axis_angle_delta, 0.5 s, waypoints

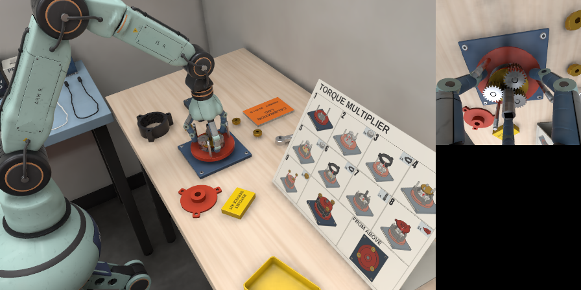R 447 6 56, 1 0 -100, 79 -61 0, 82, tips 0 -49 147, 42 24 147, -42 25 147. Base. Camera 125 -910 791, 27 74 -62, 89 -44 -14

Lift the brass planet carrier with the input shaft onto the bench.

position: 0.0 0.0 0.0; rotation: 0.09 -0.99 0.06 0.1; gripper: 5.6; thumb: 0.0 1.4 -0.2; index: -1.7 -1.0 -0.3; middle: 1.7 -1.0 -0.3
base: 0.0 0.0 0.0
